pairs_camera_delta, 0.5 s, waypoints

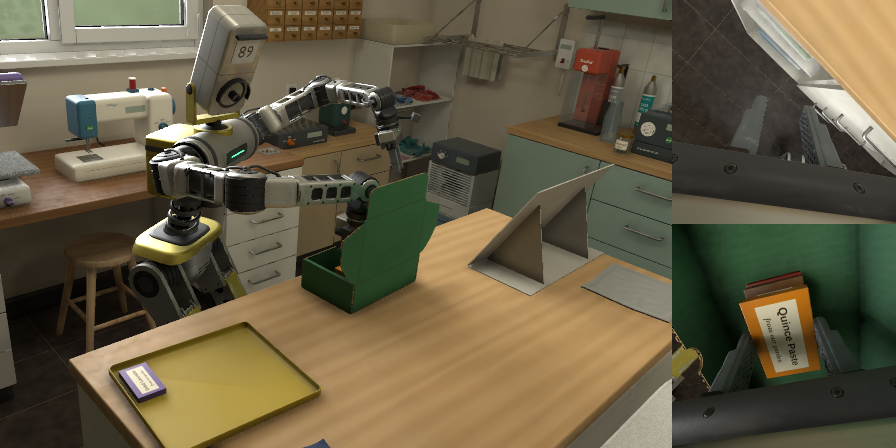R 49 102 1534, -6 90 42, 72 33 -60, 57. L 186 -172 1888, 25 92 30, -27 37 -89, 34. Base. Camera 756, 8 -91 -40

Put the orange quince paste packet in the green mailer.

R: position x=+0 y=+7 z=+3 rotation rx=+0.0 ry=+0.1 rz=-0.1 grip=+13 | L: position x=+0 y=+0 z=+0 | base forward=+0 left=+0 turn_left=+0.0
